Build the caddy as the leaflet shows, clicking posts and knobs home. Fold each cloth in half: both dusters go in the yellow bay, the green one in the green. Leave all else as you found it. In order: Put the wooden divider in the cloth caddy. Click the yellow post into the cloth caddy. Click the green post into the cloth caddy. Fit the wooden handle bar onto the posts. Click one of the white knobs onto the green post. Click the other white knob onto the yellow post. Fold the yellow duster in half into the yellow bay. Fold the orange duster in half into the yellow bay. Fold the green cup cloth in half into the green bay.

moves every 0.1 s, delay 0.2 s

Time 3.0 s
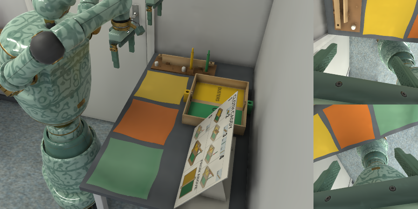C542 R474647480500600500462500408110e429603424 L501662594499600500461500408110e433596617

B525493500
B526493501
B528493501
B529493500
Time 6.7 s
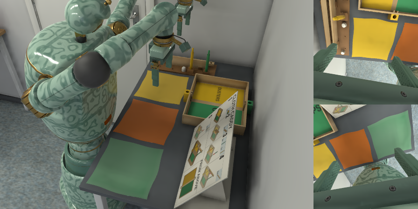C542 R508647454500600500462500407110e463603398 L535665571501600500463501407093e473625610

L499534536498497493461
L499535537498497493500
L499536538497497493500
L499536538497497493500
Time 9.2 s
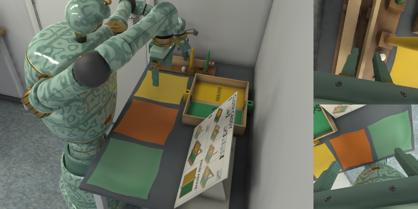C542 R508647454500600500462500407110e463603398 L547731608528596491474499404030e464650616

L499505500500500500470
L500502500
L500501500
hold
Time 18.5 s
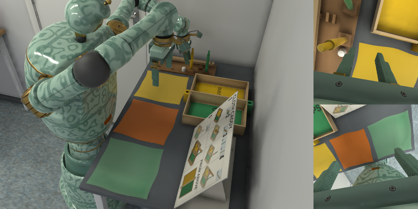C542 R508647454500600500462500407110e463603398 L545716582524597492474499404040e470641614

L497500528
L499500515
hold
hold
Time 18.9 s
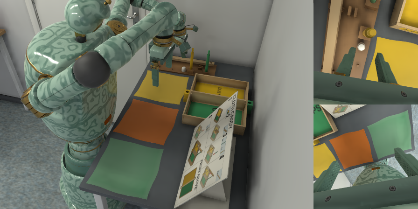C542 R508647454500600500462500407110e463603398 L542716597524597492474499404040e462637615

hold
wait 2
L500500499
hold
hold
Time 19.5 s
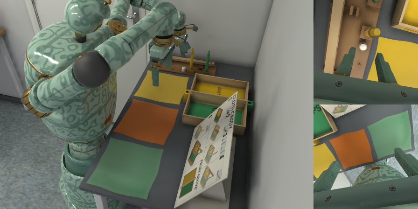C542 R508647454500600500462500407110e463603398 L542716597524597493474499404040e462637615

hold
L507505498500500501500
L515511496
L520515494
L520514495501500500500
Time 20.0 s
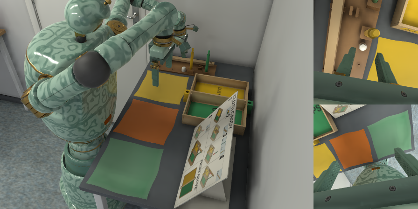C542 R508647454500600500462500407110e463603398 L543716596524597493474499404040e463638615

L516511496
L512507496
L508504497
L504502499500500500460
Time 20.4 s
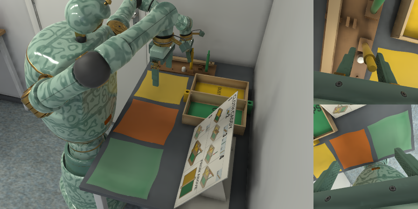C542 R508647454500600500462500407110e463603398 L551722594523597493474500404040e472642614

L502500500
L501500500
hold
hold
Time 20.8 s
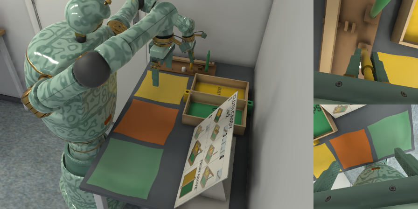C542 R508647454500600500462500407110e463603398 L554724593522597493473500404015e475644614

hold
hold
L500489500
L500477500e491498502
L499463498
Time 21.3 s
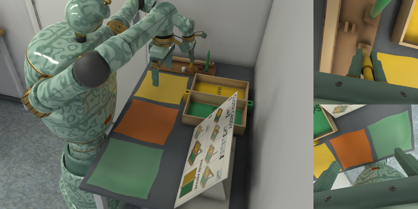C542 R508647454500600500462500407110e463603398 L554724593522597493473500404015e475644614

L498457493
L496464478
L494475462500501500500
L492487451
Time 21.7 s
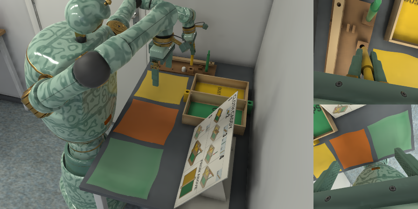C542 R508647454500600500462500407110e463603398 L553707590523597494474500403015e472641614

L491495447e515507497
L491499446e520512496
L492501445
L492502446
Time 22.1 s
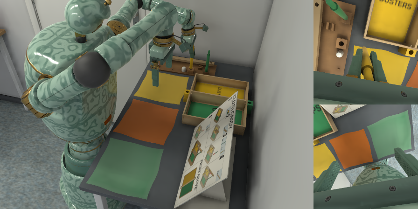C542 R508647454500600500462500407110e463603398 L550703568523597494473500404015e477643613

L491503447
L492503450
L493503454500501500500
L494502464
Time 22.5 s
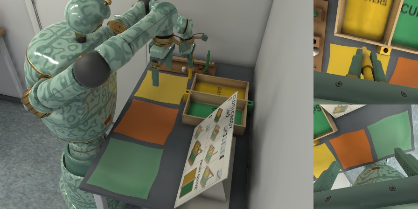C542 R508647454500600500462500407110e463603398 L547704548523597493473500404015e487649610

L496501474
L498501487
L498500495
L499500500
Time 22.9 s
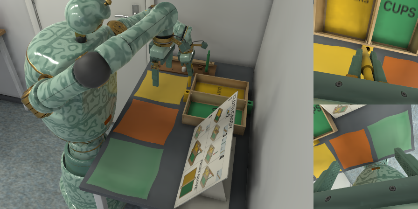C542 R508647454500600500462500407110e463603398 L545705534523597493472500404015e500657603

hold
L499501500
L497506497500499500500
L495512495
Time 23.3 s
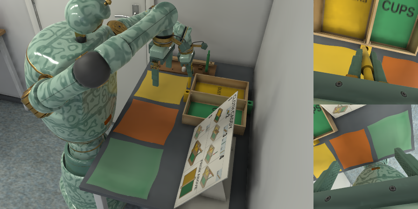C542 R508647454500600500462500407110e463603398 L545705533523597493472499404015e500657603

L496513496
L498511498
L499509499
L499507500
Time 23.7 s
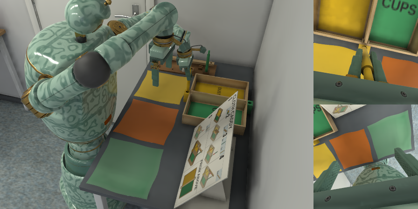C542 R508647454500600500462500407110e463603398 L543710532523597493473499404015e500659602

L499509500
L499512500
L500513500
L500512500
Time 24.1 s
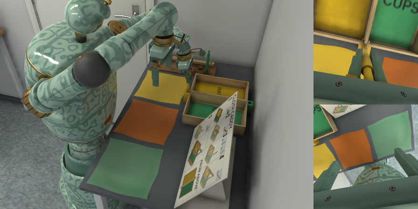C542 R508647454500600500462500407110e463603398 L543715532523597493473499404015e500660602

L500510500
L499510500
L499511500
L500514500
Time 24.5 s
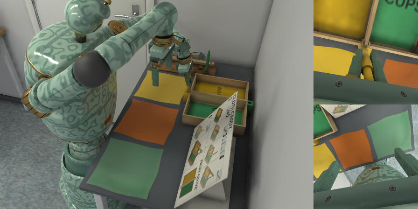C542 R508647454500600500462500407110e463603398 L543718532524597493473499404015e500661602

L500514501
L499512501
L499509501
L499505500
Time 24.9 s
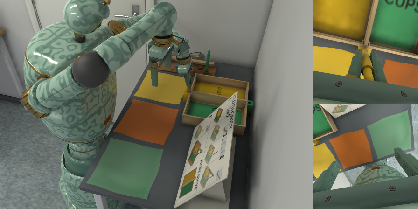C542 R507647454500600500462500407110e463603398 L543718532524597493473499404015e500661602

L499501500
L499499500
L499498501
hold
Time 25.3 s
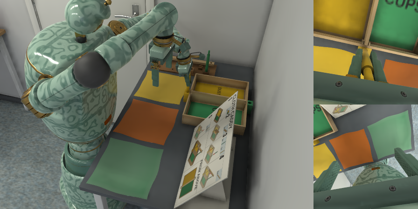C542 R508647454500600500462500407110e463603398 L543718532524597493473499404015e500661602

hold
hold
L499498500
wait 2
L499499500501500501521
hold
L499500500
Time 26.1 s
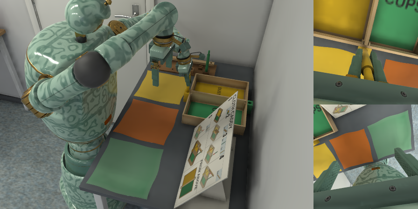C542 R508647454500600500462500407110e463603398 L543718532524597493473500404032e500661602

hold
hold
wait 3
L488494503
L476489507
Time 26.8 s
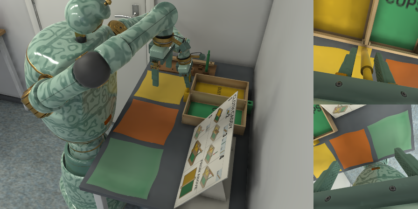C542 R508647454500600500462500407110e463603398 L543718532523597494473500404036e500661602

L469484516
L471484525
L486488538
L503493547499500500504e455467516
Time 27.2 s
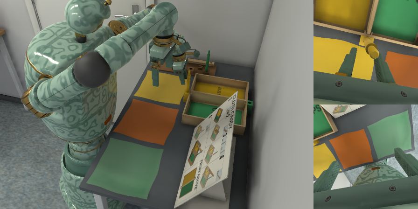C542 R508647454500600500462500407110e463603398 L534713536523597493473500404036e491652608

L516498550499500499500e460475512
L523501550499500497500e469484507
L528504546499500495500e480491504
L532506544498500493500e488497502
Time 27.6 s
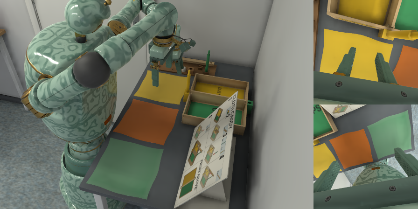C542 R508647454500600500462500407110e463603398 L535711553524597493473499404040e477642613

L534507543498500493500e493501502
L534507542498500493500
L533507539498500493500
L531507536498500493500
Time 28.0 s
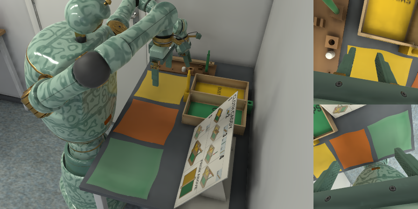C542 R508647454500600500462500407110e463603398 L549714575532594490472499404040e471640614

L525505530499499494500
L518504521499499495500
L510502511500500497500
hold
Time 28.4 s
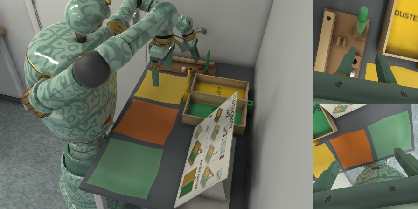C542 R508647454500600500462500407110e463603398 L561717589540591488473499404040e473642614

hold
hold
hold
L508506497
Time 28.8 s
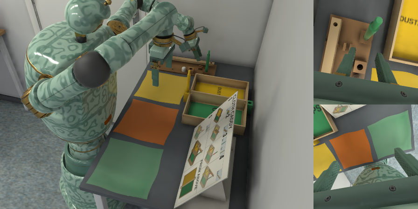C542 R508647454500600500462500407110e463603398 L563718591542590488473499404040e473643614

L517512495
L522515493
L522515493
L518512494
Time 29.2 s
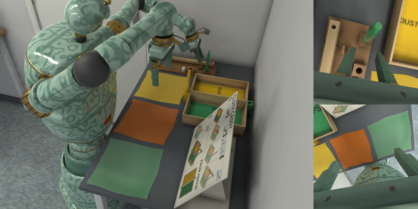C542 R508647454500600500462500407110e463603398 L567721589542590487473499404040e479646613

L513508496
L508504498501500500500
L505502499501500500460
hold
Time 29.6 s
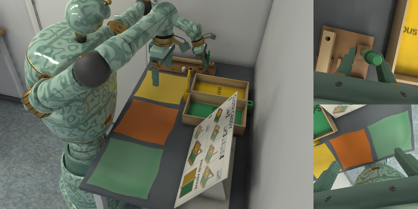C542 R508647454500600500462500407110e463603398 L575726587542590488473499404040e486650610

L501500499
hold
hold
hold
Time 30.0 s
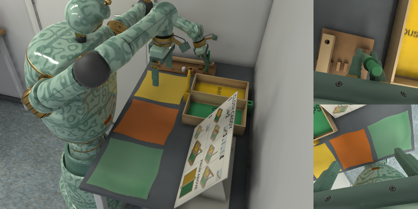C542 R508647454500600500462500407110e463603398 L576726587542590488473500404015e486651610

L500490500
L500479500
L500467499
L501461496
L507462485
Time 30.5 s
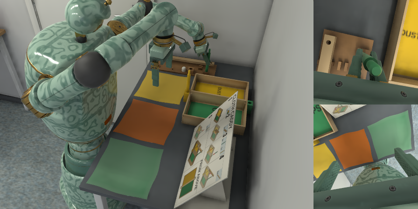C542 R508647454500600500462500407110e463603398 L576721587541590489473500404015e485649611

L514471472
L520484462
L522493456
L523497454
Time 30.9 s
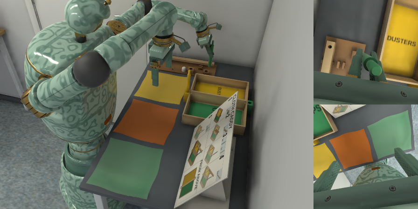C542 R508647454500600500462500407110e463603398 L580707579542590489473500404015e490651608

L522498454e533513478
L522498454
L523498454
L523500454499500500500
